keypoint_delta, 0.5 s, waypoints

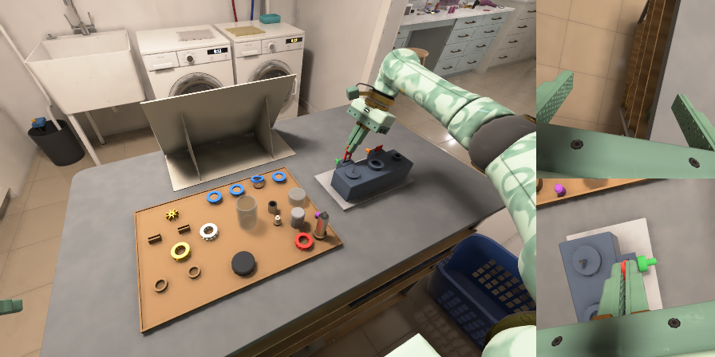R 230 398 538, -34 92 -17, -43 0 90, 3. L -493 445 116, -18 91 38, 91 0 42, 110. Base. Head -25 44. Camera 525, 0 70 72, 100 0 0

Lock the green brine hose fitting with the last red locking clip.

R501513500497499504501499496 L500500500 B500500500
